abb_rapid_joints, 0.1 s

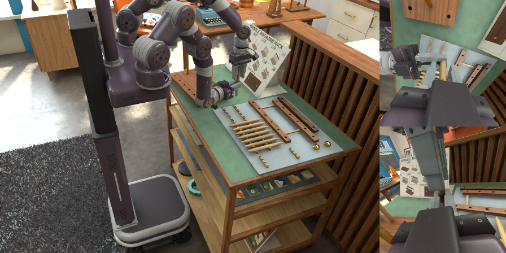R joints -20 51 82 46 1 -89 0, 512 -26 155, 94 33 0, 33 -94 0, 14. L joints -26 49 20 65 0 46 122, 512 -27 200, 0 0 -100, 99 11 0, 34. Torso joints 848. Base. Camera -150 -1159 908, 27 74 -62, 94 -35 -1
T_ROB_R: MoveAbsJ [-20.4,51.5,81.5,45.9,0.9,-88.8,-0.1], vmax, fine, tool0;
T_ROB_R: g_MoveTo 13.8;
T_ROB_L: MoveAbsJ [-25.6,49.3,19.7,65.4,-0.2,45.5,122.2], vmax, fine, tool0;
T_ROB_L: g_MoveTo 33.7;
Set_torso [848.2];
Set_base [0.0,0.0,0.0];

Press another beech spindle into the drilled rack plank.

T_ROB_R: g_MoveTo 0.0;
T_ROB_L: MoveAbsJ [-25.5,48.9,19.9,65.9,-0.1,44.9,122.1], vmax, fine, tool0;
T_ROB_L: g_MoveTo 0.0;
Set_base [-0.1,0.1,0.0];
